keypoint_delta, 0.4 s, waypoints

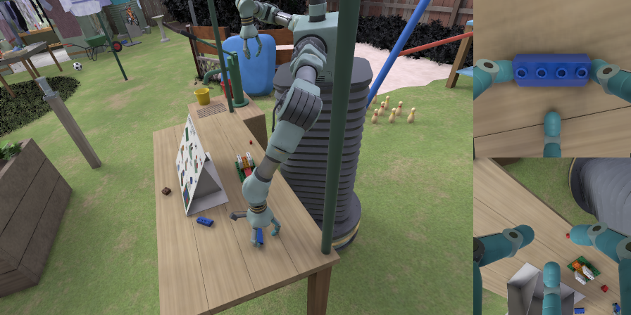R 19 382 1403, 0 100 0, 46 0 -89, 39, tips 0 -28 146, 24 14 146, -24 14 146. L -31 785 555, 0 100 0, -51 0 86, 67, tips 0 43 146, 37 -23 146, -33 -19 146. Base. Camera 802, -10 60 79, 99 16 0

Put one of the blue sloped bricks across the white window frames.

R500500500500500500500500500t500500500i500500500m501500501 L501496501507500486491500513t500495499i495505499m502501500 B500500500
